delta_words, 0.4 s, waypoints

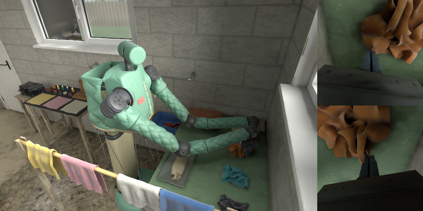R 605 1120 1049, 5 100 -2, 99 -5 -16, 2. L 668 1120 1164, 5 100 -2, -89 6 45, 3. Base. Camera 1974, -3 53 85, 100 6 0

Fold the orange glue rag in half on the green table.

R left 20 up 30 near 12 tipnear 1 cw 7 tipright 3 open 2 L left 13 up 30 away 18 tipnear 2 ccw 2 tipright 3 open 1 B500500500
